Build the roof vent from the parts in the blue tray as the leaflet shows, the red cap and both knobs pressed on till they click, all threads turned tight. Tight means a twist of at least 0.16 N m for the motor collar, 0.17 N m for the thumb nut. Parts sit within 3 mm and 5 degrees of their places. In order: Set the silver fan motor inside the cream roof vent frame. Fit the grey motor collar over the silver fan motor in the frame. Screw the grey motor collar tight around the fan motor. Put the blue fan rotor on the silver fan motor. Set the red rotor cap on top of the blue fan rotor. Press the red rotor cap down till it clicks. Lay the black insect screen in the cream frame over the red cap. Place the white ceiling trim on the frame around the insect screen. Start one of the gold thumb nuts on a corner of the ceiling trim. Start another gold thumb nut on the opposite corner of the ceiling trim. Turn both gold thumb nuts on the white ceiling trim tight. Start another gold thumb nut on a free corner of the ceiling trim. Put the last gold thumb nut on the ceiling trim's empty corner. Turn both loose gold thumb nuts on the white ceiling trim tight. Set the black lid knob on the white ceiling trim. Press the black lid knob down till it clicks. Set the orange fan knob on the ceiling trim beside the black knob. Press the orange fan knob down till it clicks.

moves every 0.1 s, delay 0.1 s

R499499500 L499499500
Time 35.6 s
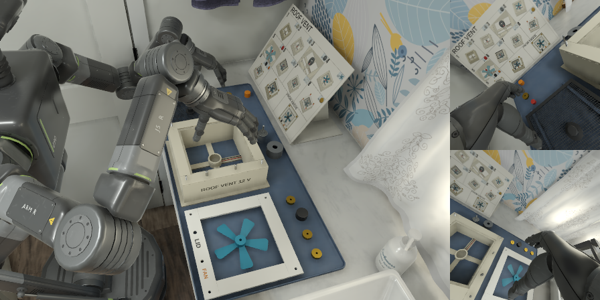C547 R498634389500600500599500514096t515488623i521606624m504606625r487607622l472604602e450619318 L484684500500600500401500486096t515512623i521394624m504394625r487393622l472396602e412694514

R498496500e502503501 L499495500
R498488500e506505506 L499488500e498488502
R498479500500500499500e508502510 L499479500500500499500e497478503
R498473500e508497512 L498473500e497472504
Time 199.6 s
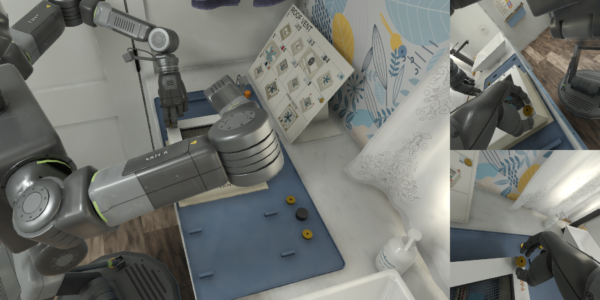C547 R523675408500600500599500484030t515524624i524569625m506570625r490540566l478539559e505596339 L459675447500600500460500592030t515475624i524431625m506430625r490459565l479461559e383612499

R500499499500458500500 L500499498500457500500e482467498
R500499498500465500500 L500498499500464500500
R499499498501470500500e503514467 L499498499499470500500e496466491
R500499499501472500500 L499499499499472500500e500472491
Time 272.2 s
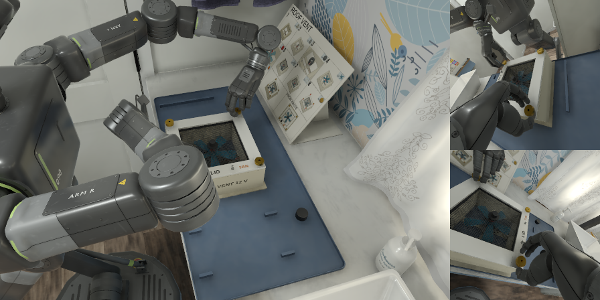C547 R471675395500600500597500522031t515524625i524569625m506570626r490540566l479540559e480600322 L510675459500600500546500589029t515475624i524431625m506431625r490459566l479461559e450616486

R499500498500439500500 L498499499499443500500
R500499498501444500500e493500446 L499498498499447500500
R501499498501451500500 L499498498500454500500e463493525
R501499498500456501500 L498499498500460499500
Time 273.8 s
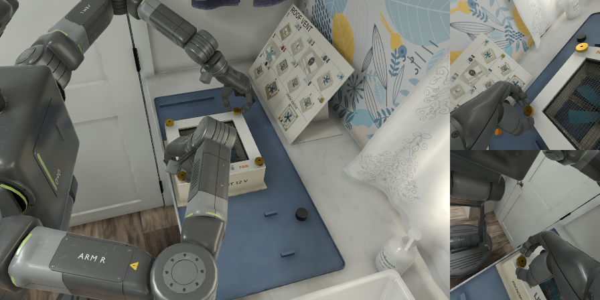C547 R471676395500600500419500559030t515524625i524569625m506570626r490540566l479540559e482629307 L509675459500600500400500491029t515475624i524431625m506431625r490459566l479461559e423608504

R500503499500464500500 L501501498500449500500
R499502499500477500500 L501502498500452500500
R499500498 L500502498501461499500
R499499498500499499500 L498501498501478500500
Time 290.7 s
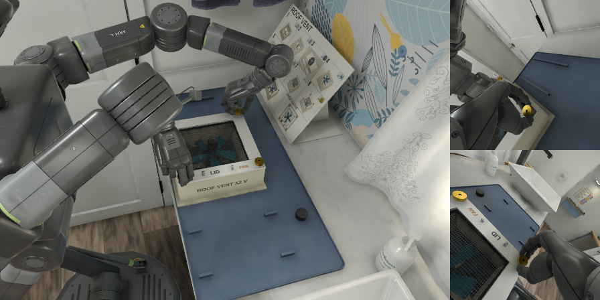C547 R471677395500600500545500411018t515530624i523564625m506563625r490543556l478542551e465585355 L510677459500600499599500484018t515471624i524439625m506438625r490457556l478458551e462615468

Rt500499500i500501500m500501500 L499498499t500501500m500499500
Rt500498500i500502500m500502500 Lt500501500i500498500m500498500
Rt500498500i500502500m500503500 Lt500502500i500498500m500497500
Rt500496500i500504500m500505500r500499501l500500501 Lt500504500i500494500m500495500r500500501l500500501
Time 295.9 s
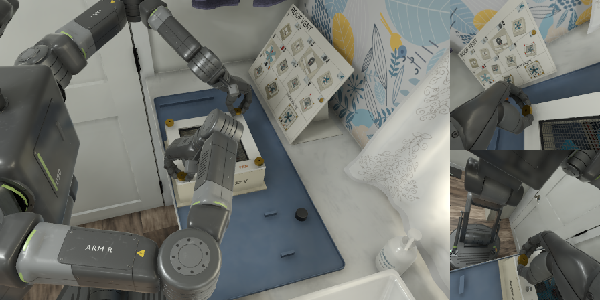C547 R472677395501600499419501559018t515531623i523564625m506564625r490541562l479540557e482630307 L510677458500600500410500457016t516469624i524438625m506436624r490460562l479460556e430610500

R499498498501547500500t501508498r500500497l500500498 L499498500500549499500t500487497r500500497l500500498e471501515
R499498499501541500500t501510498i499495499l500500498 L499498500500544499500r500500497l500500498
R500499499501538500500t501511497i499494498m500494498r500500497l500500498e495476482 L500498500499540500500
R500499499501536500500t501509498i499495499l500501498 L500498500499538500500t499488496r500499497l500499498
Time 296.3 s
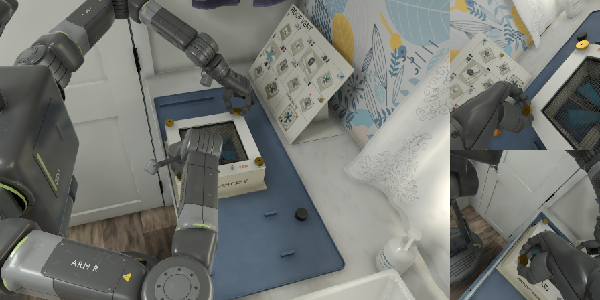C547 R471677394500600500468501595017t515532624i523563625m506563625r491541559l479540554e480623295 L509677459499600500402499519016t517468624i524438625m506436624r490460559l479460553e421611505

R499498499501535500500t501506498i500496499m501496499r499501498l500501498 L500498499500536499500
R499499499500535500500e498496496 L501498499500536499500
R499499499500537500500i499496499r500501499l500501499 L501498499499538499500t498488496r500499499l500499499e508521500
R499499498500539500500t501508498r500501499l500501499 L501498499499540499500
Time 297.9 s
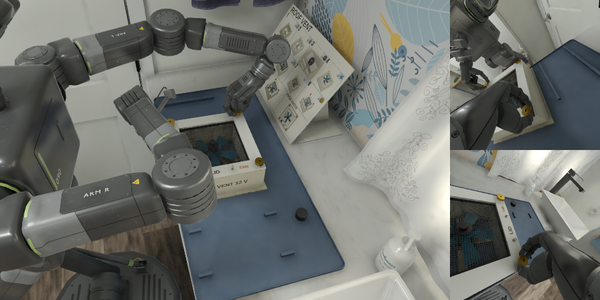C547 R471677395500600500573500432017t514531624i524562625m506563625r490542556l478542551e480615341 L510677459501600499598500522016t515469624i524439625m507436624r490457556l478458551e461618470

R499498498500517500500e498497509 L498497498501519500500
R499499499500509500500t503510498i499496499m500496498 L498498499501509500500
R499498499500507500500t502507498i499497499m500497498e498497503 L498498498501507500500
R499498499500506500500 L498498498501507500500
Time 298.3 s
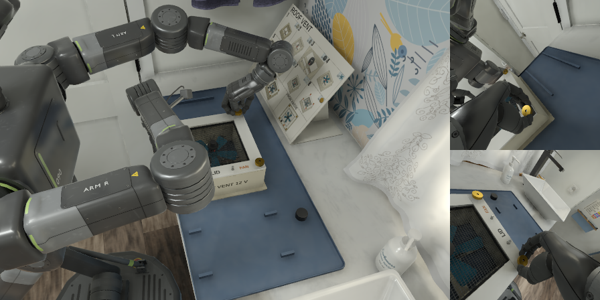C547 R471677395501600500559499419017t515531624i524563625m506563625r490542556l478542551e479614344 L510677459500600499600500502016t515469624i524439625m507436624r490457556l478458551e462616469

R499499499500506500500m500497499e499497502 L498498498501507500500
R499499499500507500500 L498498498501507500500
R498498499500506501500e498495504 L498498498500507500500
R494500502499503502500e489462512 L498498498500507500500
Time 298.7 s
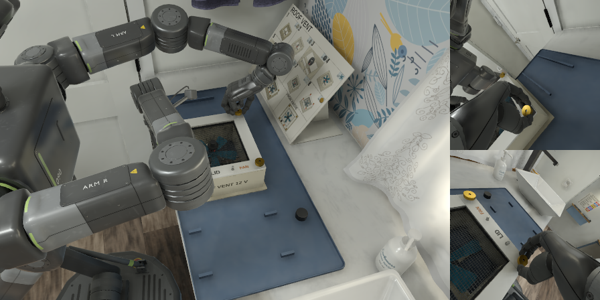C547 R471677395500600499552499414017t515531624i524563625m506564625r490542556l478542551e479613345 L510677459500600499600500492016t515469624i524439625m507436624r490457556l478458551e462615468

R493500501499503502500e470424526 L498498499500507500500
R499498498501507499500e456414530 L498498499501506500500e501496497
R502498497502507499500i498492498m500494498e467446519
Rt501508498 Lt500489497i499504499m499504499
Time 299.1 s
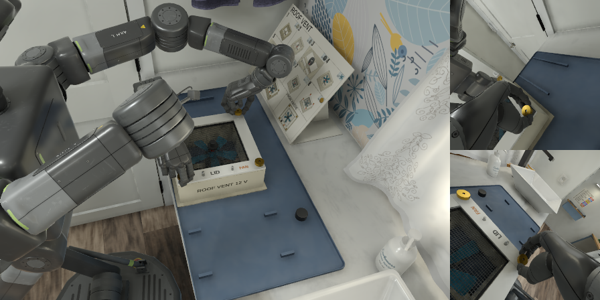C547 R471677395501600499545499411017t515532623i524564625m506564625r490542556l478542551e466586354 L510677459500600500599500484016t515469624i524439625m507437624r490457556l478458551e462614468

Rt501506499i498495499m500496499 L499498498500500500500t500487497m499505499
L500498498t500487496i499505499m500505498
Ri499496499m500497499
Rt501504499i500498499m500499499 Lt500494498i499503499m500503499
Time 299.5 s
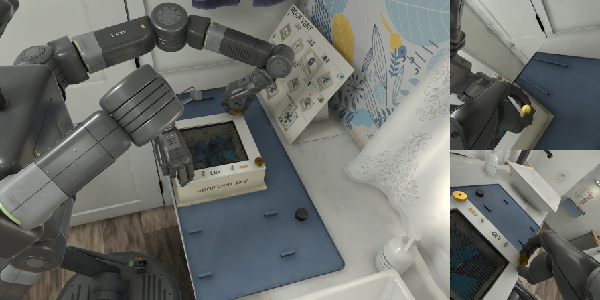C547 R471677395500600500545500411017t515531624i523563625m506563625r490542556l478542551e465585354 L510677459500600500599500484016t515468624i524438626m506436625r490457556l478458551e462614467

Rt500500499i501500500m500501500e503505499 Lt500501500i500500499m499500500
Rt500499500i500501500 Lt500501500i500499500m499499500
Rt500498500i500502500m500502500 Lt500502500i500498500m500498500
Rt500498500i500503500m500502500 Lt500502500i500498500m500498500
Rt501497500i500504500m500503500 Lt500503500i500497500m500497500
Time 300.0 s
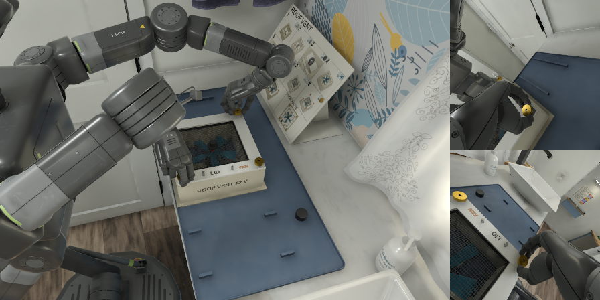C547 R471677395500600500545500411022t515529624i524565625m506565625r490542556l478542551e466586354 L510677459500600500599500484021t516471624i524436625m506434625r490457556l478458551e462614467

Rm500503500 Lt500504500i500495500m500497500r500501502l500500502
Rt500498500i500502500m500503500r500500503l501498502 Lr500502506l501502505
Rt500498500r500499504l500498505 Lr500501504l500501503
Ri500501500m501501500r500498507l501498505 Lr501503504l501502505
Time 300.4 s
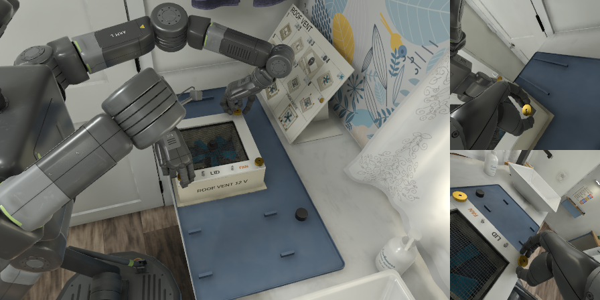C547 R471677395500600500545500411028t515526624i524568625m506569625r490542558l479540552e466586354 L510677459500600500599500484029t515475624i524431625m506431625r490459560l478460555e462614467

R499498499500490500500r500500504l500499502e506506494 L499498499500491500500i499500500r500502504
R498496498500475500500r499500503l500500502e515513483 L499496499500477500500t500501500
R498495498500460500500r500500502l500500502e524524471 L499495499500462500500r500500502l500500502
R499495498500449500500r500500502e530536460 L499494499500452500500
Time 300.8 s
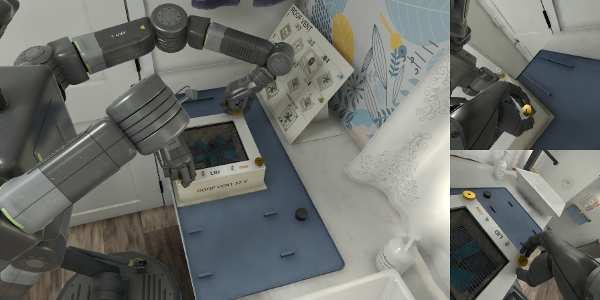C547 R471676395500600499564500423030t515525624i524569625m507569625r490541563l478539557e472591347 L510676459500600500600500506030t515475624i523431625m506431625r490461564l479461558e462616469

R499497499501443500500r500500502l501500502e529543453 L498496499500446500500r500499501
R500498499501441499500e520527450 L498497500500444500500r500499501
R499498499501440499500r500499501 L498498500500444500500
R499498499500440499500 L498498500500444500500
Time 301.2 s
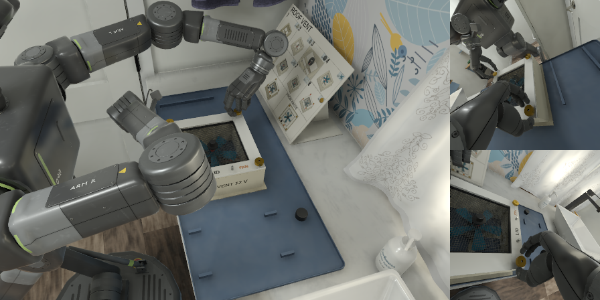C547 R471675395500600500600500493030t515525624i524569625m507569625r490541566l479539559e480602327 L510675459500600500569500573030t515476624i523431625m506431625r490460565l478461560e454617481

R499499499500440500500e499496440 L498498499499444499500e459494543
R499500498500440500500 L498498499499444499500
R500498498501444500500e492497448 L498498498499448499500e457491533
R500499498501451500500 L498498498500454500500
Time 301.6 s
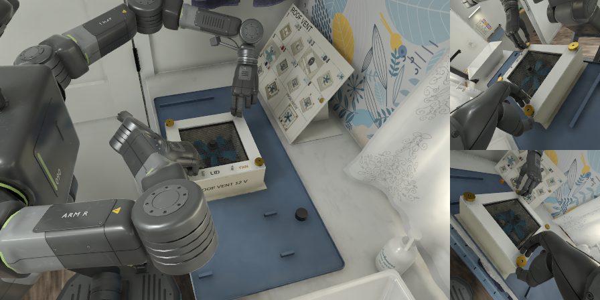C547 R471676394500600499571501570030t515525624i524569625m507569625r490540566l479539559e479601304 L510675459500600500497500600030t515476624i523431625m506431625r490460566l478461560e436614497

R501499499500456501500 L499498499500460499500
R501499499500462501500 L499499499500465499500e475491513
R502497500501467500500 L498499499499469499500
R501498500501470500500e500505496 L498499498499471500500
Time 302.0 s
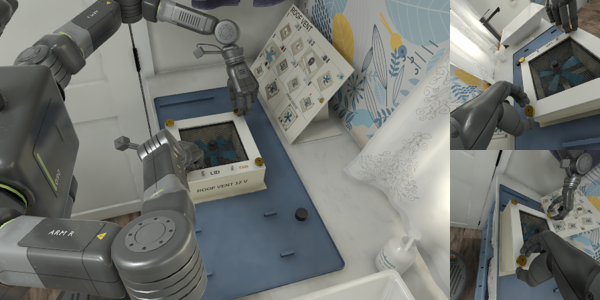C547 R471675394500600499520501598030t515525624i524569625m507569625r490540566l479539559e476597298 L510675459500600500445500584030t515476624i523431625m506431625r490460566l478461560e426610503

R500499499501471500500e506530491 L499499498500472500500e490487502
R499499499501469500500e510552492 L499499498500472500500
R500499498501467500500e510559497 L499498498500470500500e494483499
R500500498500466500500e507557507 L499499498500469501500e494491500
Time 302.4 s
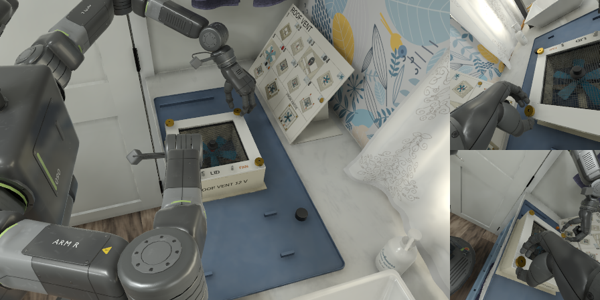C547 R471675395500600500477500597030t515525624i524569625m507569625r490540566l479539559e479614295 L510675459501600500417501555030t515476624i523431625m506431625r490460566l478461560e422603503

R499501499500465500500e506550516 L498500499500467501500e499503500
R499499500500462499500 L499497500500465500500e500507502
R499501500500461499500 L499498500500463499500e507515500
R500502500500460500500 L500499499500460499500e513514497
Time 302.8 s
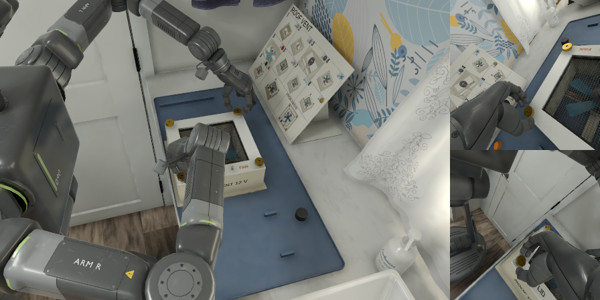C547 R472676394500600500433500574030t515525624i524569625m507569625r490540566l479539559e482628304 L509675459500600500401500512030t515476624i523431625m506431625r490460566l478461560e422607504

R500503499500460500500 L501500498500454500500
R500503498500464500500 L501502498500450500500
R499501498500478500500 L500502497500453500500
L499502498501462500500
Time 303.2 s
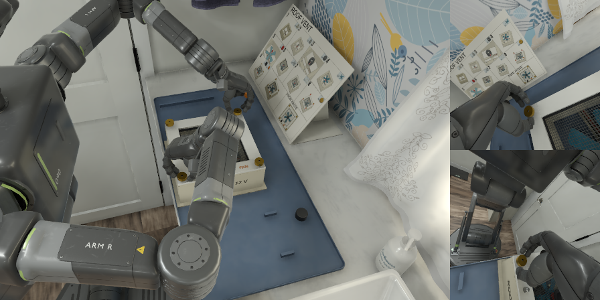C547 R472677395500600500405500531030t515525624i524569625m507569625r490540566l479539559e483631316 L510676459500600499414500449030t515476624i523431625m506431625r490460566l478461560e433608498

L499501498501478500500
L499499499
hold
hold
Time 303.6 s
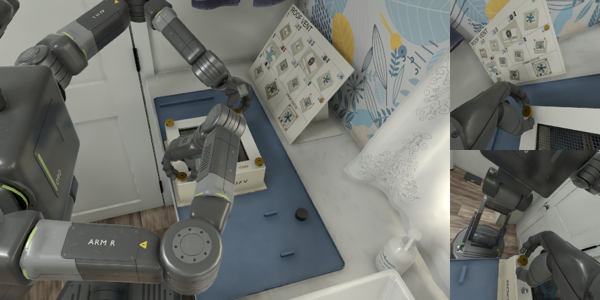C547 R472677394500600500404500528030t515525624i524569625m507569625r490540566l479539559e483631316 L510677458501600500431501428030t515476624i523431625m506431625r490460566l478461560e438607495

hold
hold
Rt500502501i500497500m500496500 L499499498t500498500i500503500m501503500
R500500498t500503501i500495500m500495500 L498499497t500496500i500505500m501505500
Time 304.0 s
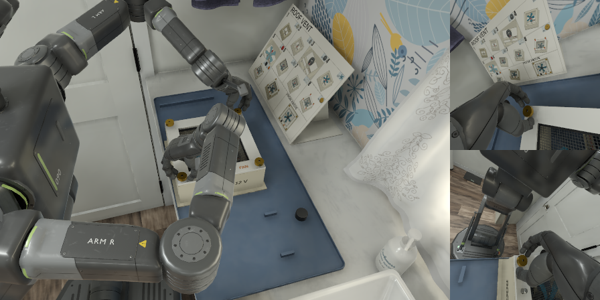C547 R472677395500600500404500528030t515525624i524569625m507569625r490540566l479539559e483630316 L510677459501600500430500428030t515476624i523431625m506431625r490460566l478461560e438607495

Rt500504500m500495500 Li500505500m500505500
Rt500505500i500495500m500495500 Lt500496500i500505500m500505500
Rt500505500i499500500m500500499 Lt500497500i500505500m499500500
R499499498t500504500i500501500m500500499 Lt500497501i500500499m500499500
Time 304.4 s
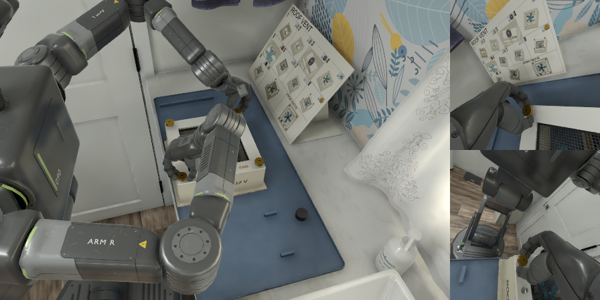C547 R472677395500600500404500528020t515530625i524564626m507564626r490540566l479539559e483631316 L510677458501600500430500428020t516471624i524436626m506435626r490460566l478461560e438607495

R499499498500500499500t500506498i499495499m499495498r500500499 Lt499499500i500499499
Rt501513495i499490497m499490497r500500497l500500498 Lt500494498i499506498m500506498l500500499
R499499499t502519493i499488496m499487495 Lt501487496i499510498m500510497r500500497l501500497
R499499499500502500500m500489496r500500497l501500497 L499499499500502500500t501487496i499510498
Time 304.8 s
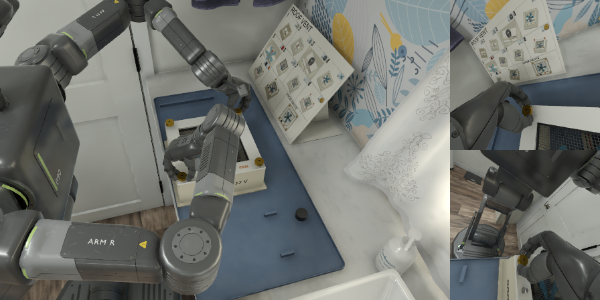C547 R472677394500600500404500528017t515532624i524563625m506563625r490540564l479539558e483630316 L510677458500600500430500428018t515469624i524437625m506435625r490460565l478461559e438607495

R499498499500514500500i498490497r500500497 L499498499500515500500t501487496r500500497l501499497
R499498498500529500500r500500497l501501498 L499498499500530500500i499507498r500500497l501499498e477501516
R499498498500542500500r500500497l500500498 L498498499500543500500r500500497l500500498
R499499498501548500500l500500498e494490461 L498498499500549500500t501487496r500500497l500500498
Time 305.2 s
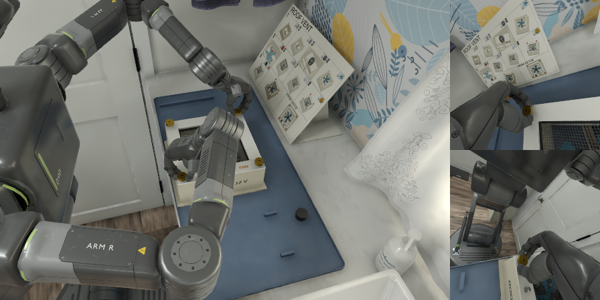C547 R472677394500600499415501552016t515532624i524563625m506563625r490540561l479540555e482631307 L510677458500600500413500450016t516469624i524439625m506437625r490460561l479460555e430608500

R499499498501547500500r500501497l500500498 L498499499500548500500t501485495i498508498m499508497r500500497l500500498e471503516
R500498499501541500500 L499499499500543499500t501483494i498509497m499509496l500499498
R500498499501537500500e495478482 L499499499499538500500t502482493i498511496m500510495r500499498l500499498
R499498499500535499500r499501498l500501499 L499499499499537500500
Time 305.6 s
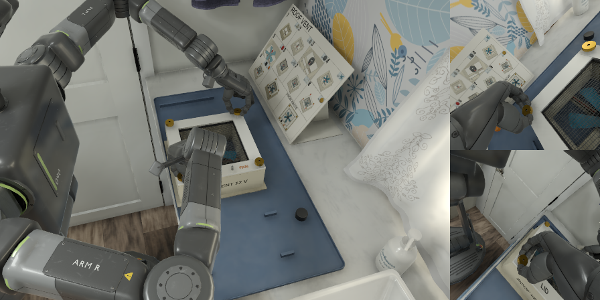C547 R472677394500600500461500592016t515532624i524563625m506562625r490541558l479540553e480623295 L509677458500600500401500512015t516468624i524439625m505437625r490460558l479460553e421610505

R499498499500534499500t502516495i498491497m500492497 L500498499500536499500t501484494i498509497m500509496l500499499
R499499499500534500500t502514496i499492498m500493498r500501499l500501499e498478498 L500498499500535499500t501482494i498509497m500510496r499499499l500499499e503515501
R499499499501535500500i499493498r500502499l500501499 L500498499501536499500t501485495i498507498m500507497e507523500
R499499499500537500500 L500498499500538499500t500487496i499506498m500506498r500499499
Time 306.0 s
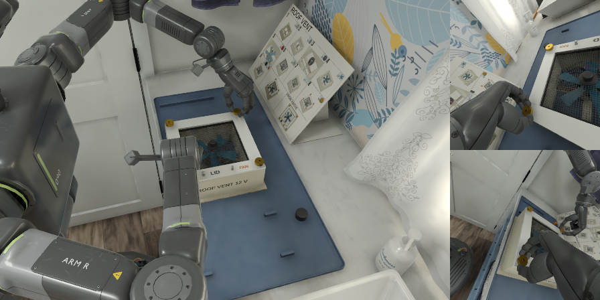C547 R471677394500600499509501600016t515532624i524563625m506563625r490542556l478541551e479615293 L509677459500600500419500558016t516469624i524439625m506437625r490459557l478458551e422616505

R499499499500540500500t502515495i498492498m500492497 L500498499500541500500t500485495i499507498r500498499
R499499499500544500500t502517494i498491497m500491496 L500498499500546500500t500482494i499508497m500508497
R499499499501550500500t502519493i498490496m499490495 L500498499500553500500t500481493i498509497m500509496
R499499500501555500500e510505549 L500498498500558500500
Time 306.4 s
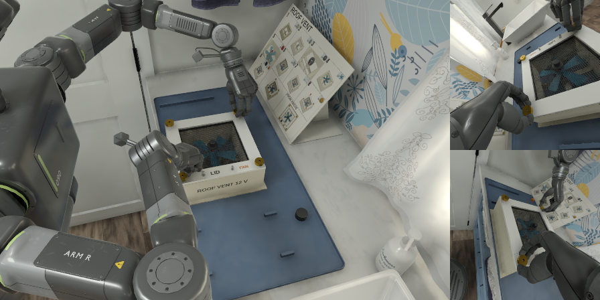C547 R471677394500600500561500579016t515532624i524562625m506563625r490543556l478542551e481617302 L510677459500600500466500594016t517469624i524439625m506437625r490457556l478458551e433621500

R499499500500558500500i498490497m500490496 L500498498501560500500t499481494i498510497
R500498500500558500500e503499563 L500498498501560499500
R499498499499558500500 L499498498501560500500
R499498499499557500500 L499498498501560500500
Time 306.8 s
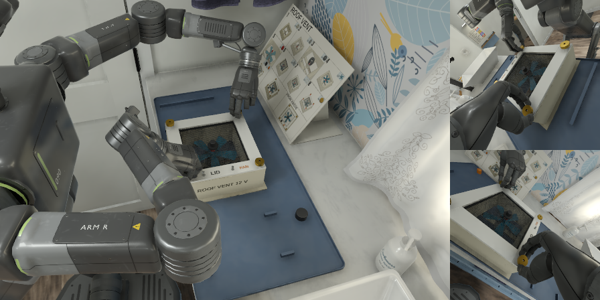C547 R471677395500600501599500511016t514531624i524562625m507562625r490543556l478542551e483619325 L510677459501600499546500589016t517469624i524439625m507437625r490457556l478458551e451622484

R499499499500557500500t505520493i498491497e493486548 L498498498502559500500
R499498498500553499500e492479540 L498498498502555500500e523486465
R499498498499546499500t509520494e492486528 L498498498502548500500e516479473
R499498500500535500500t512520494e495496519 L499497499502537500500t493481493m499505498
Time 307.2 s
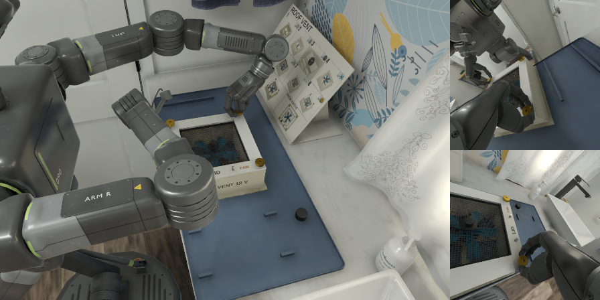C547 R471677395501600500579499439015t509532623i524561625m507563625r490543556l478542551e480615341 L510677458501600498595499530014t521469624i524439625m506439624r490457556l478458551e461618471

R499498499500519500500 L499497499502521501500
L498498499
Rt513519494i498492497 Lt491482493m501506498
Rt514518494
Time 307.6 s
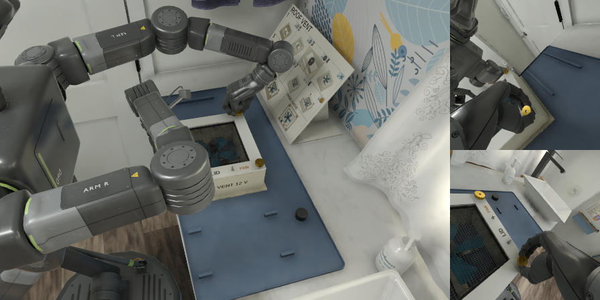C547 R471677395501600499563499422015t509532623i524561625m507563625r490543556l478542551e479615343 L510677458500600499600500505013t521468624i524440625m505439624r490457556l478458551e462617469

R499498500501501500500
R499498500501503500500t515518494m498490496e499497502 L498498499501503500500e501495497
R500498500500506500500e499496502 L498498499501506500500t490482493i499507498
R500498500500508500500 L498497498501508500500
